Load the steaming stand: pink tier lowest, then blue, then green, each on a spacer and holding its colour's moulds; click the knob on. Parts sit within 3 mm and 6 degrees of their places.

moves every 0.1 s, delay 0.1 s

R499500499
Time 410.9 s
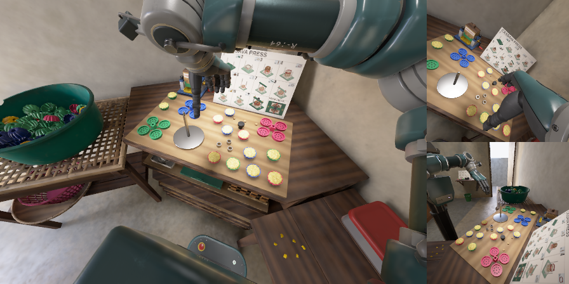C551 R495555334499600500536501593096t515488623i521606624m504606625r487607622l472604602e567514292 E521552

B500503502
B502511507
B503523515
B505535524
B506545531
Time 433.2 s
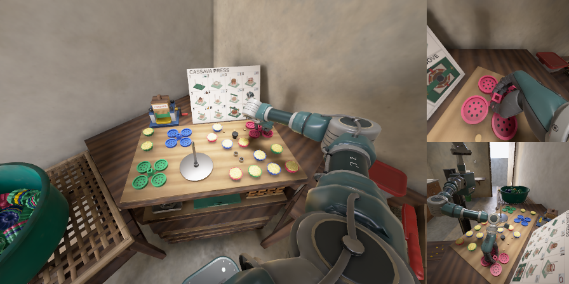C546 R565627405495593536599501511017t515530624i524562625m506562625r490540564l479539558e588563318 E472546

R496480496500498500500t501512496i499493498m500495498r500500497l501501497
R489469489500492500500t502513496m500494498
R481463482500485500500i498492498r500500497
R475463477501481500500t503515496m500493498r500501497l500500498
R471466474501479500500t503517495i498491497m500492497l500500498
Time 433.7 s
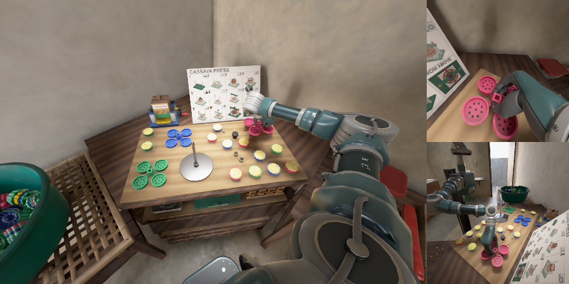C546 R559615400491593535597501524016t514530624i524562626m506562625r490540560l479540554e592559315 E472546

R468470473500479500500r500501497l500500498
R466472472500479500500l500501498
R465474472500480500500r500501498
R465475471500480500500
R465475472499480500500
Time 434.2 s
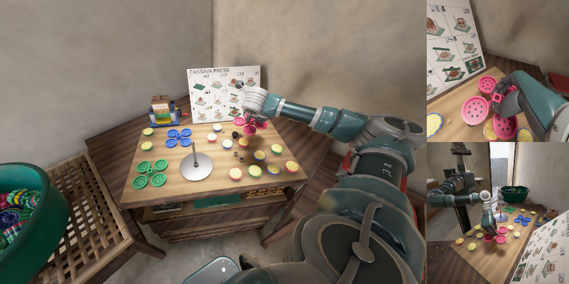C546 R543601387479593530582500557016t515530624i523561625m507562625r490542556l478541551e599556309 E472546

R465475472500479500500
R464476472500479500500
R464476471500479500500
R463476472499480501500
R463477472499480501500
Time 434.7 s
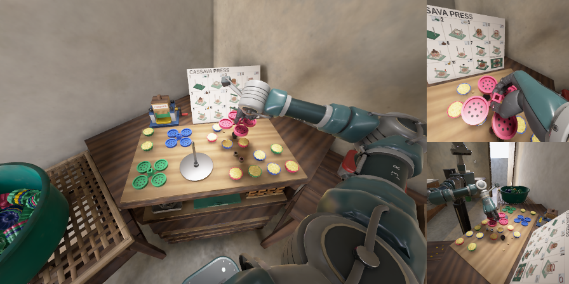C546 R525589373470593521557500582016t515530624i523561625m507562625r490542556l478541551e600554307 E472546

R463478472500479500500e496495506
R462479472500479500500e494494507
R462480472500480500500
R460482472500480501500
R460486472500479501500
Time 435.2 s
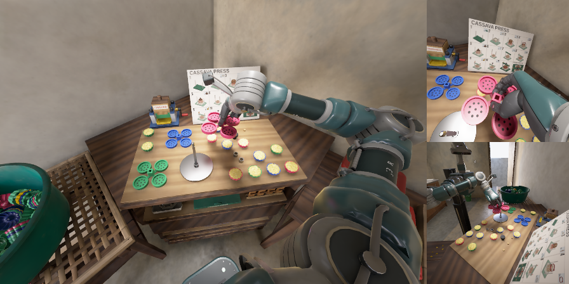C545 R506580359465593509525500597016t515530624i523561625m507562625r490542556l478541551e596552311 E472546

R459490471500479501500
R459499471500480500500
R460506472500481500500
R469513478500486500500
R480515485500491500500
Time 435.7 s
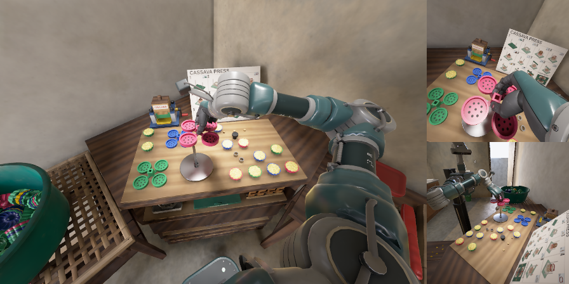C545 R486579345464593496491501600016t515530624i523561625m507562625r490542556l478541551e588553320 E472546

R491514492e500499501
R497510496
hold
hold
hold
